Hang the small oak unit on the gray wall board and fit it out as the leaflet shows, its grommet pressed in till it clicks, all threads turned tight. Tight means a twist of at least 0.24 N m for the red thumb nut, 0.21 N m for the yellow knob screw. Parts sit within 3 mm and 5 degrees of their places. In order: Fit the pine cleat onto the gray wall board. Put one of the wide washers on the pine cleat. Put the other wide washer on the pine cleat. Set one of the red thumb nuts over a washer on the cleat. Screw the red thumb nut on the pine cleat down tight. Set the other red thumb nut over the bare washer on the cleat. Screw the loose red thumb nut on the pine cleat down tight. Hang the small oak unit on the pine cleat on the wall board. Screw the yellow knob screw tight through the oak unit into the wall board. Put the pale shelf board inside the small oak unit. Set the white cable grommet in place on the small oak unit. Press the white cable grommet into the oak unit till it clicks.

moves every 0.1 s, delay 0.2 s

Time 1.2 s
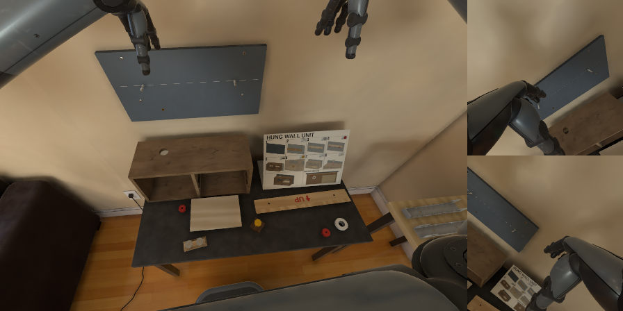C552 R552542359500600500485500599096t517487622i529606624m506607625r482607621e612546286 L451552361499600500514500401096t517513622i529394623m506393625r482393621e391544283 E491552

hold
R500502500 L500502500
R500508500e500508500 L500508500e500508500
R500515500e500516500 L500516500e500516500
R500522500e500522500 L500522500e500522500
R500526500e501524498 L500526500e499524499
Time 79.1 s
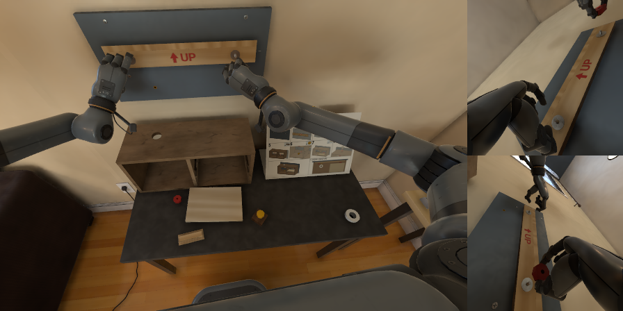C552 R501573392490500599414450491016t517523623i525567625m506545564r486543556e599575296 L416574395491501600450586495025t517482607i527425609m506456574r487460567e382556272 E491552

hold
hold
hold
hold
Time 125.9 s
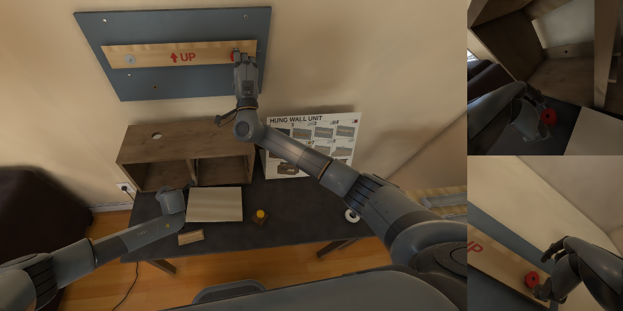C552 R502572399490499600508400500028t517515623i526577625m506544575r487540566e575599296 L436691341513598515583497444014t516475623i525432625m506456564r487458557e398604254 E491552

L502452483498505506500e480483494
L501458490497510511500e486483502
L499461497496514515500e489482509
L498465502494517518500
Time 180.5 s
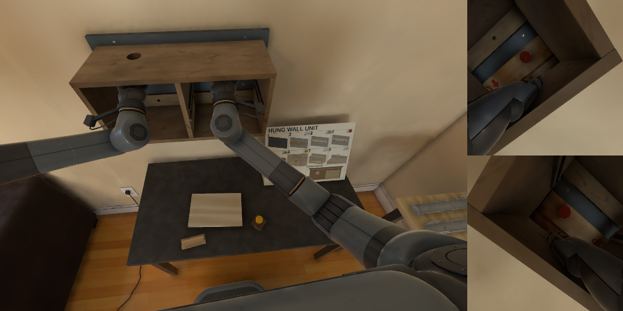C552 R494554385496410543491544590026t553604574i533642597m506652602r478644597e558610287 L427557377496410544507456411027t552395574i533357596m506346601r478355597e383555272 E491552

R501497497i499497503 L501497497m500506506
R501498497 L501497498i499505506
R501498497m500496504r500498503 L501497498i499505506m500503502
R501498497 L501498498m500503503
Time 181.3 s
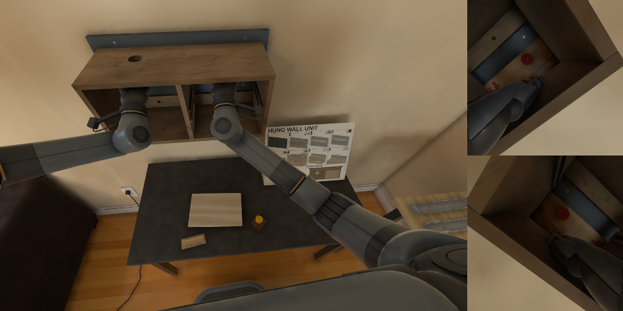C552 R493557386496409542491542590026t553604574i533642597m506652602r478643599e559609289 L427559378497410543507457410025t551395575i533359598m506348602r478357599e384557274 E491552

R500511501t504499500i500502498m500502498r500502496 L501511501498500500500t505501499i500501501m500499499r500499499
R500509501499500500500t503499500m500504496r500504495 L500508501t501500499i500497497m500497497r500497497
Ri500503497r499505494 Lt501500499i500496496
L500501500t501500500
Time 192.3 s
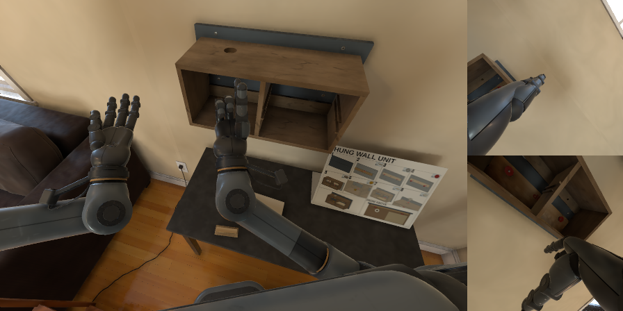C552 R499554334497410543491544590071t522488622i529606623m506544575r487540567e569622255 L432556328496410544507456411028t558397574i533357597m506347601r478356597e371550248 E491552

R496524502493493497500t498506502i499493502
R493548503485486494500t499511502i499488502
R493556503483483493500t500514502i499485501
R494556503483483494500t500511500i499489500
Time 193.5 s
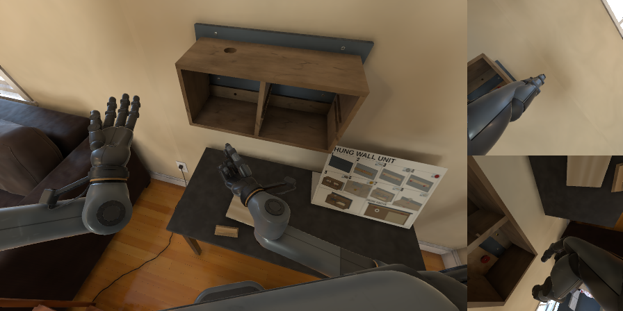C552 R494614338449462577478593530024t517518623i526574625m506544573r487540566e596610249 L432556328497410544507456411028t558397574i533357597m506347601r478356597e371550248 E491552

R514547495476499486500t500501500i500501500
R516546494476501486500
R519543492476503487500
R521540491477504487500
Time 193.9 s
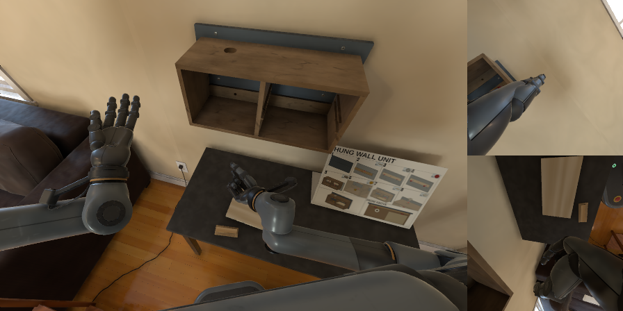C552 R499637336443501582497600496025t517518623i526575625m506544574r487540567e603601260 L432556328496410544507456411028t558397574i533357597m506347601r478356597e371550248 E491552

R523536490478506487500
R526533489478508487500
R529529487479510486500
R531526485480512486500e496501506
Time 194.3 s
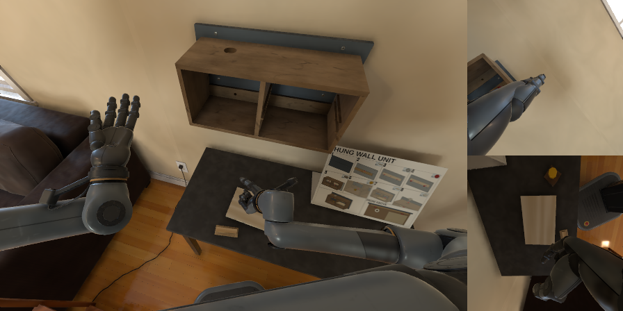C552 R510654331454539580514592463026t517517624i526576625m506544574r487540567e605597267 L432556328496410544507456411028t558397574i533357597m506347601r478356597e371550248 E491552

R533522484481514486500
R536520483482515486500
R538518484483517485500
R539518483484517485500
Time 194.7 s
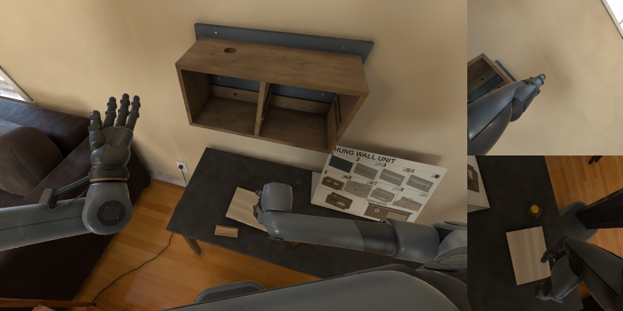C552 R526666324480568571521573435026t517517624i526576625m506544574r487540567e604596269 L432556328496410544507456411028t558397574i533357597m506347601r478356597e371550248 E491552

R539517483484517485500
R539518483483518485500
R539518484483518485500
R539519484484517485500
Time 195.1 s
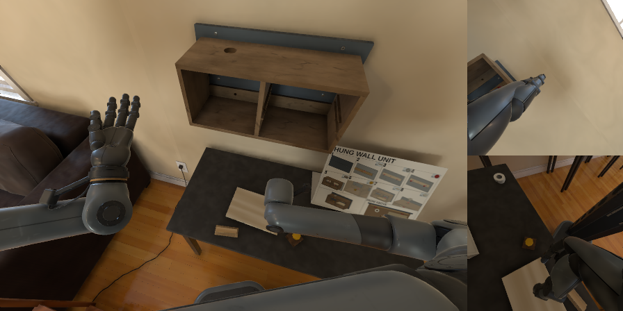C552 R545674315513584552516550415026t517517624i526576625m506544574r487540567e603597270 L432556328496410544507456411028t558397574i533357597m506347601r478356597e371550248 E491552

R534522486486515487500e492509499
R527526489489512490500e490512499
R516531493494507494500e488512500
R507533497498503497500
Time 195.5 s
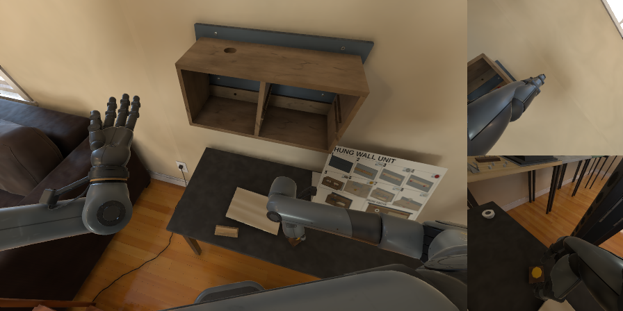C552 R560684308538588528504529404026t517517624i526576625m506544574r487540567e600600270 L432556328496410544507456411028t558397574i533357597m506347601r478356597e371550248 E491552

R501521499
hold
hold
R500500500
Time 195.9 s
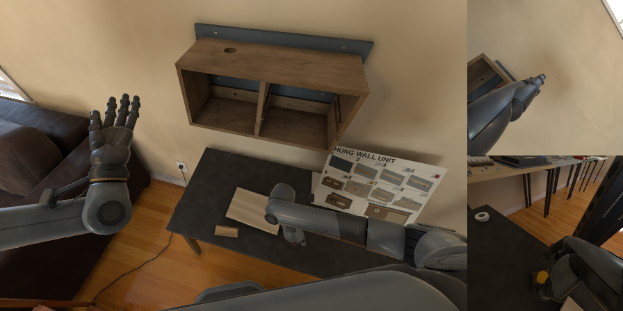C552 R562693307542587525502527404026t517517624i526576625m506544574r487540567e596604270 L432556328496410544507456411028t558397574i533357597m506347601r478356597e371550248 E491552

hold
hold
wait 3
R497510499499501500500
R495520499
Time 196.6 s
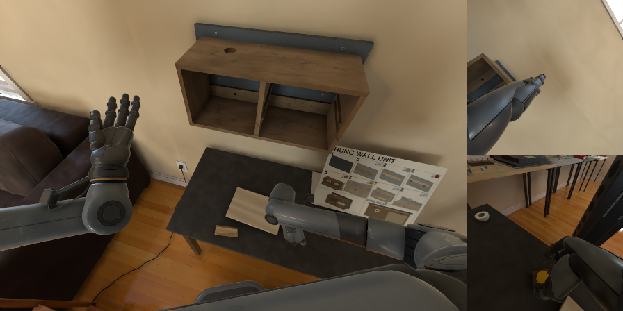C552 R562693307541587525502527404026t517517624i526576625m506544574r487540567e596604270 L432556328496410544507456411028t558397574i533357597m506347601r478356597e371550248 E491552

R495521500500501500500
R497518500
R499516499
R500513499
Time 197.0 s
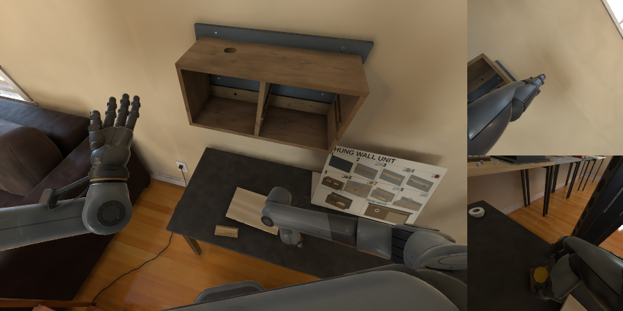C552 R560702307542588524500526403026t517517624i526576625m506544574r487540567e591607271 L432556328496410544507456411028t558397574i533357597m506347601r478356597e371550248 E491552

R500507499
hold
hold
hold
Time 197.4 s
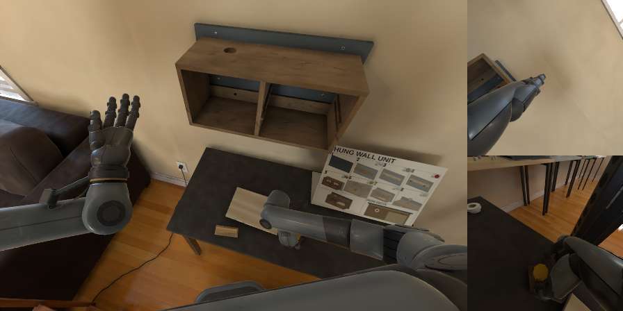C552 R560705307542588524500526404026t517517624i526576625m506544574r487540567e589608271 L432556328496410544507456411028t558397574i533357597m506347601r478356597e371550248 E491552

hold
R500500501
R500501502
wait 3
Rt500505500i499495500
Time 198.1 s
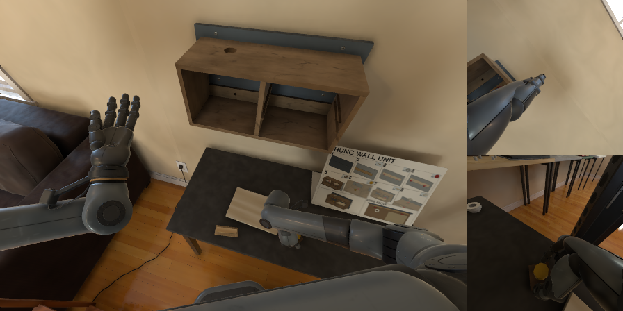C552 R560706308542588524500526404026t517517624i526576625m506544574r487540567e589608272 L432556328496410544507456411028t558397574i533357597m506347601r478356597e371550248 E491552

hold
Rt500505500i499495500
Rt500504500i499495500
Rt500504500i499495500
Rt500504500i499495500
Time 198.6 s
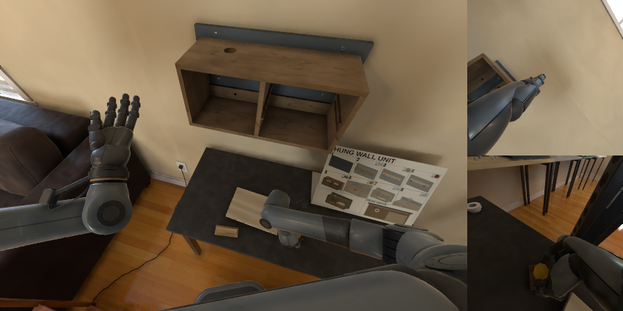C552 R560706308542588524500526404018t517522624i526570625m506544574r487540567e589608272 L432556328496410544507456411028t558397574i533357597m506347601r478356597e371550248 E491552

Rt501502499i500497499
Rt501508498i499492497m500500499r500500498
Rt501514497i499487496m500500497r500500497
Rt502516497i499485496
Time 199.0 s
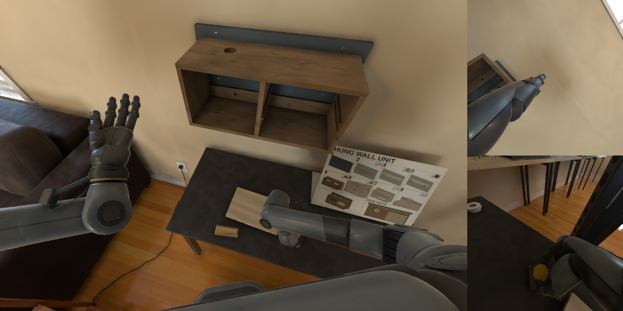C552 R560706308542588524500526404016t517523623i525568625m506544574r487540566e589608272 L432556328496410544507456411028t558397574i533357597m506347601r478356597e371550248 E491552

Rm500500497r500500497
Ri499484496m500500497r500500497
R500495500i499484495m500500497
R500486500m500500497r500500497
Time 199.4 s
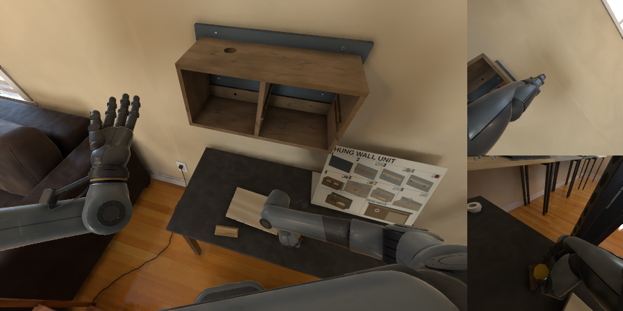C552 R560706308542588524500526404014t516525623i525567625m506544571r487540563e589608272 L432556328496410544507456411028t558397574i533357597m506347601r478356597e371550248 E491552

R500480500
R500479499500501500500t503515496m500500497r500500497
R501479499
R500479500
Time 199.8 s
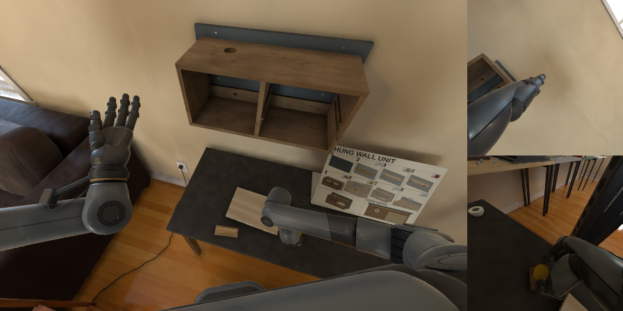C552 R560698307542588524500527404014t516525623i525567625m506544567r487540560e593606271 L432556328497410544507456411028t558397574i533357597m506347601r478356597e371550248 E491552

R500485501m500500497r500501498
R500493500
hold
R500500500m500501499r500502499
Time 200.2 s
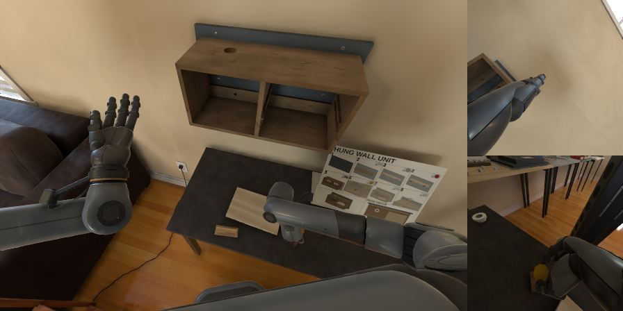C552 R560692307542588524500526404014t515525623i525567625m506544564r487541557e596604271 L432556328496410544507456411028t558397574i533357597m506347601r478356597e371550248 E491552

hold
R497488502501500501500
R493467505504500502500
R485457511510503505500
R473461518517508508500
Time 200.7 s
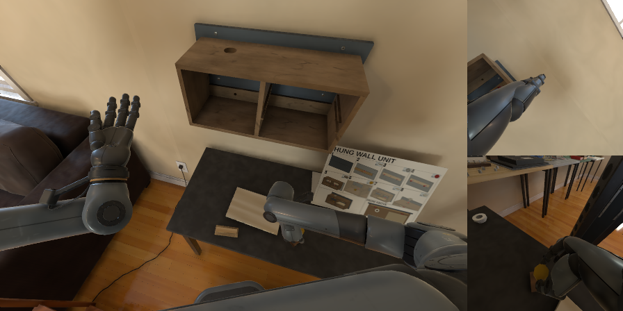C552 R559688308541588525500528404014t515525623i525567625m506545563r486543556e599601270 L432556328496410544507456411028t558397574i533357597m506347601r478356597e371550248 E491552

R466467523521512511500
R464470525522513512500e499504494
R463470526522513512500e495507495
R462469525522513511500e492509498
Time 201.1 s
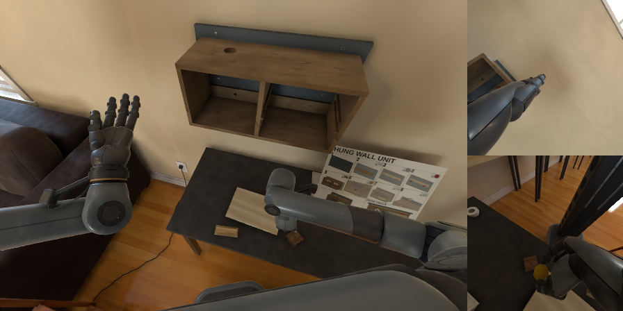C552 R547671317534584543482551416014t515525623i525567625m506545563r486543556e601600269 L432556328497410544507456411028t558397574i533357597m506347601r478356597e371550248 E491552

R461468524522513511500t505515496
R460467523522514511500
R459466524522515511500
R459466523521515511500
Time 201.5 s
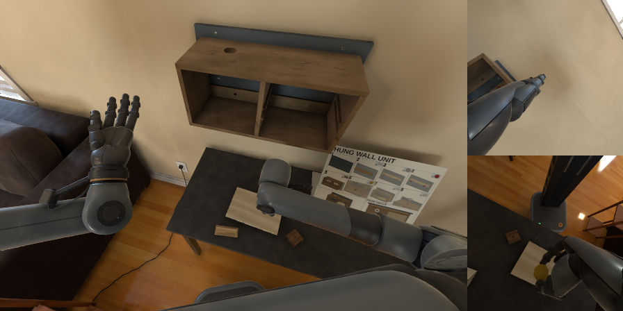C552 R530656328532572562457569442014t516525623i525567625m506545563r486543556e596605269 L432556328496410544507456411028t558397574i533357597m506347601r478356597e371550248 E491552

R459465523521516511500
R460464523520516511500t502515497
R460463523520516512500
R460461523520516512500
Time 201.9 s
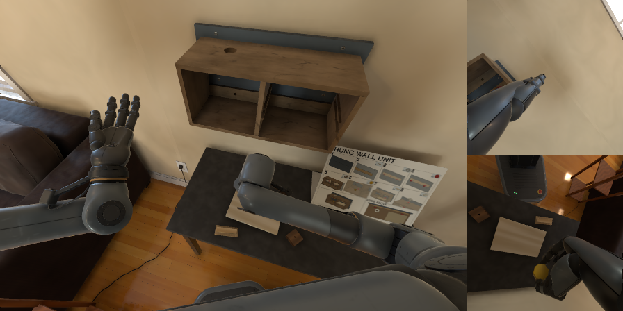C552 R513641339538556574435573479015t517525623i525567625m506545563r486543556e583611274 L432556328496410544507456411028t558397574i533357597m506347601r478356597e371550248 E491552

R461461522520516512500
R462460522520516512500
R465461523519515512500
R469465524517514511500
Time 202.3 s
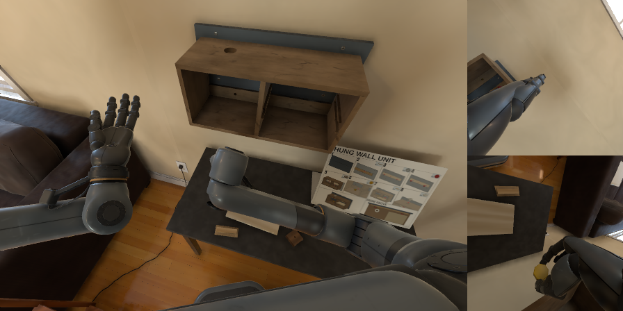C552 R496623349548541577422560517015t516525623i525567625m506545563r486543556e566613282 L432556328496410544507456411028t558397574i533357597m506347601r478356597e371550248 E491552

R476472528514512509500
R486481532510508507500
R496491537506505504500
R506499541503502501500
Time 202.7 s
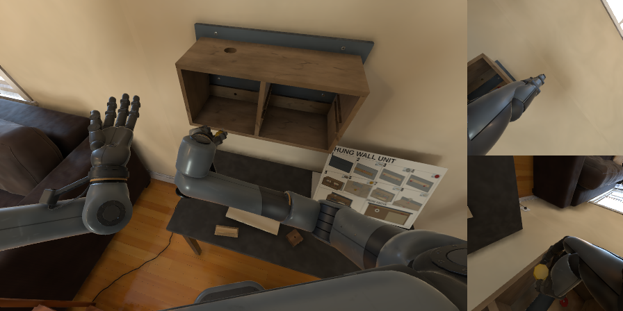C552 R484608361558532575420540545015t516525623i525567625m506545563r486543556e552610290 L432556328496410544507456411028t558397574i533357597m506347601r478356597e372550248 E491552

R511504543
R514505544
R514506545
R513506544500499500500
